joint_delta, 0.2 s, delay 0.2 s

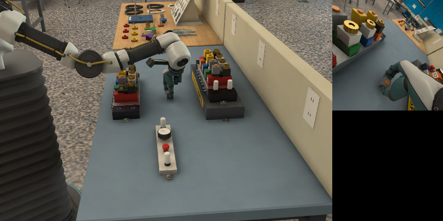R joints 50 26 54 54 -96 -76, 572 -365 27, 0 -1 -100, 39 92 -1, 20, tips 15 28 124, 24 64 125, 7 63 125, -10 41 58, -22 40 53. Torso joints 354. Base. Camera -138 -1418 638, 48 73 -48, 83 -56 -3

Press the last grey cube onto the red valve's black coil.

R442542721579412646485t502524492i498489497m499486494r500501498l500501499
